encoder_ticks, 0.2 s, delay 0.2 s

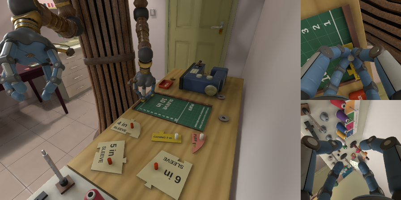R joints 42 -16 -39 122 0 -63 0, 642 -188 375, 74 7 -67, 67 -18 72, 60, tips 0 -40 179, 39 0 179, 0 39 179, -39 0 179. L joints -6 -29 -3 101 4 -80 83, 243 173 51, -14 -7 -99, -26 -96 11, 9, tips 0 14 178, 15 0 178, 0 -15 178, -14 0 178. Torso joints 687. Base. Camera 1058 36 557, -82 18 -55, 24 97 -5
2531,1870,1599,3436,2050,1337,2053,60,0,-40,179,39,0,179,0,39,179,-39,0,179,1978,1724,2010,3201,2091,1136,2992,9,0,14,178,15,0,178,0,-15,178,-14,0,178,687,0,0,2048

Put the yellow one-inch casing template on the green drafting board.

2531,1869,1599,3437,2050,1336,2053,60,0,-40,179,40,0,178,0,40,178,-40,0,178,1972,1721,2015,3186,2095,1160,2987,0,0,-6,164,-17,-1,154,0,19,153,18,0,155,687,0,0,2048
